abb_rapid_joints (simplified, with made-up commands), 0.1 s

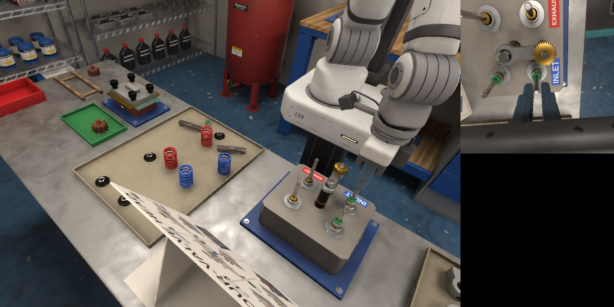R joints -32 16 132 0 32 122, 377 199 172, 0 1 -100, -100 1 0, 11. Torso joints 543. Base. Camera 841 207 570, -59 -44 -68, -64 77 6
MoveAbsJ [-31.9,15.6,132.2,0.4,32.0,122.2], v10, fine, tool0;
g_MoveTo 10.6;
Set_torso [543.1];
Set_base [0.0,0.0,0.0];

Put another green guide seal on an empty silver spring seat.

MoveAbsJ [-29.1,9.5,133.0,0.4,37.3,116.8], v300, fine, tool0;
g_MoveTo 31.6;
